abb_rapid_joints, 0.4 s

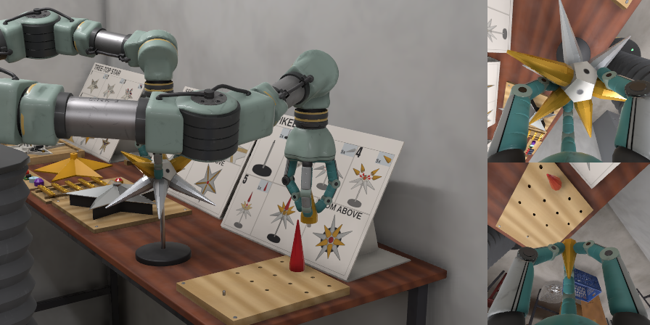R joints 82 52 -70 67 -144 124 -124, 570 -454 168, 0 0 -100, 7 -100 0, 18, tips 0 -16 146, 14 9 145, -16 10 146. L joints 100 -1 -102 70 -107 99 -94, 531 -74 181, 0 0 -100, -69 -73 0, 54, tips 0 56 146, 19 -14 144, -20 -13 146. Torso joints 381. Base. Camera -464 -1342 595, 68 69 -25, 72 -70 0
T_ROB_R: MoveAbsJ [82.0,51.6,-70.2,66.6,-143.5,124.2,-124.0], vmax, fine, tool0;
T_ROB_R: g_MoveTo 18.4;
T_ROB_R: Set_thumb [0.0,-15.6,145.8];
T_ROB_R: Set_index [14.5,9.0,145.1];
T_ROB_R: Set_middle [-16.2,10.0,145.8];
T_ROB_L: MoveAbsJ [100.4,-1.5,-101.5,70.3,-107.0,99.0,-94.0], vmax, fine, tool0;
T_ROB_L: g_MoveTo 53.6;
T_ROB_L: Set_thumb [0.0,56.4,146.4];
T_ROB_L: Set_index [19.5,-13.8,144.4];
T_ROB_L: Set_middle [-20.1,-13.4,145.7];
Set_torso [381.5];
Set_base [0.0,0.0,0.0];

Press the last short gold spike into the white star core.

T_ROB_R: MoveAbsJ [82.0,51.6,-70.2,66.6,-143.5,124.2,-123.9], vmax, fine, tool0;
T_ROB_R: g_MoveTo 3.9;
T_ROB_R: Set_thumb [0.0,6.3,132.9];
T_ROB_R: Set_index [-11.0,-5.1,127.4];
T_ROB_R: Set_middle [11.0,-7.7,125.8];
T_ROB_L: MoveAbsJ [100.7,-2.3,-102.8,68.8,-105.5,97.9,-109.9], vmax, fine, tool0;
T_ROB_L: g_MoveTo 38.3;
T_ROB_L: Set_thumb [0.0,21.3,139.4];
T_ROB_L: Set_index [-5.4,9.3,126.5];
T_ROB_L: Set_middle [9.2,7.7,122.6];
